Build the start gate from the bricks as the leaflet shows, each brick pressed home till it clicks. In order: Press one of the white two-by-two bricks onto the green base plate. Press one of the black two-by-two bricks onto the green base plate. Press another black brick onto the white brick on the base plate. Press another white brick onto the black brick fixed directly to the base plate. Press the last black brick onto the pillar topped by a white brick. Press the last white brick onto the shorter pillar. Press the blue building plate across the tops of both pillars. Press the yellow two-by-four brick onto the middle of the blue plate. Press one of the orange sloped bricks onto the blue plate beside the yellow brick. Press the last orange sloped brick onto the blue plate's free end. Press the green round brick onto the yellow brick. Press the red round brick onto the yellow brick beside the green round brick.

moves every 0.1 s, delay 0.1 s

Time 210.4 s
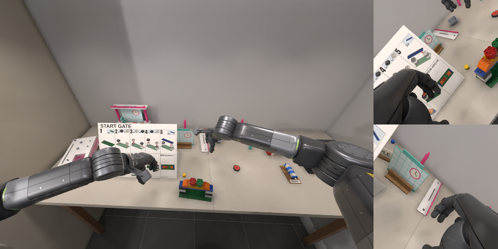C537 R528621366500600500495500600048t515515624i524578625m506578625r490541566l478540559e596569298 L459622326500600500463500407048t514485625i524422626m506422625r490460566l479461560e377581273

L501499500
hold
hold
hold
hold
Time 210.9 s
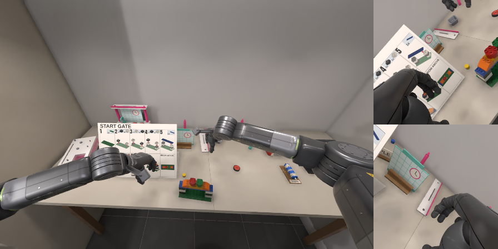C537 R528622366500600500495500600048t515515624i524578625m506578625r490541566l478540559e596569297 L458622326500600500463500407048t514485625i524422626m506422625r490460566l479461560e377581272

hold
hold
hold
hold
hold
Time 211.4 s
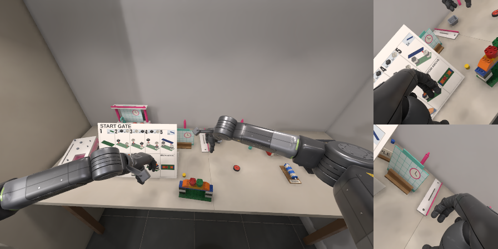C537 R528622366500600500495500600048t515515624i524578625m506578625r490541566l478540559e596569297 L458622326500600500463500407048t514485625i524422626m506422625r490460566l479461560e377581272

done
